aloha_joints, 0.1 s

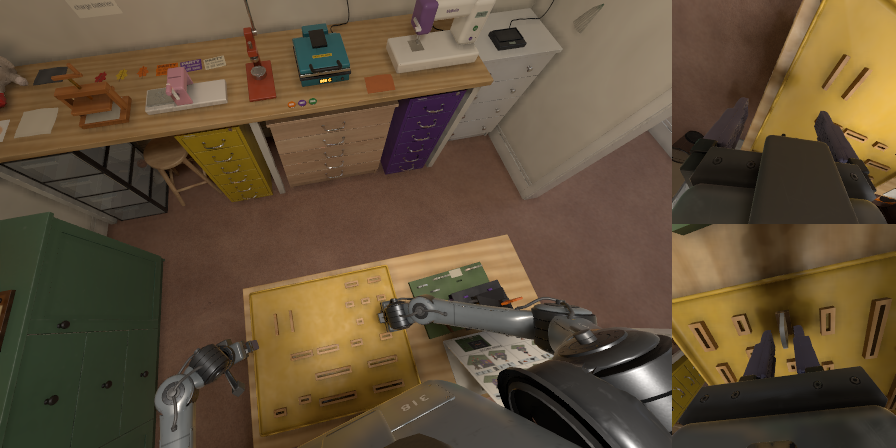R joints -8 39 -58 94 -20 -54 3, 153 -199 70, 0 -1 -100, -98 20 0, 28. L joints -25 19 3 103 -58 -67 65, 241 301 158, 0 0 -100, 7 -100 0, 93. Torso joints 724. Base. Head -23 69. Camera 211 -22 1051, 33 -14 -93, -39 -92 0
[-0.433, 0.338, 0.052, 1.792, -1.004, -1.177, 1.129, 0.99, -0.144, 0.679, -1.009, 1.632, -0.353, -0.942, 0.051, 0.29, 0.724, 0.000, 0.000, 0.000, -0.400, 1.200]

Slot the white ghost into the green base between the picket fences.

[-0.433, 0.338, 0.053, 1.792, -1.004, -1.176, 1.129, 0.99, -0.134, 0.665, -1.023, 1.594, -0.333, -0.922, 0.036, 0.29, 0.724, 0.000, 0.000, 0.000, -0.399, 1.200]
